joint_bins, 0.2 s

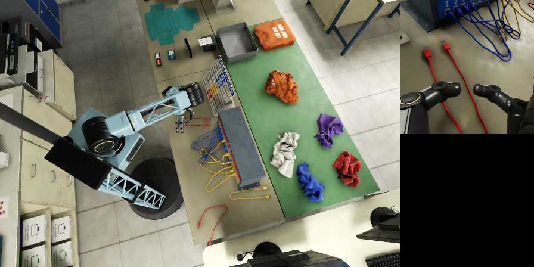R joints 33 95 40 99 73 -84 76, 545 -145 55, -18 -64 -74, -98 7 18, 20, tips 0 -23 158, 30 125 157, 0 21 160, -30 125 157. Torso joints 853. Camera -26 -639 1659, 30 22 -93, 48 -88 -5

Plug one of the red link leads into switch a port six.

126 122 119 141 110 132 122 34 128 128 128 128 128 128 128 128 128 128 128 128 128
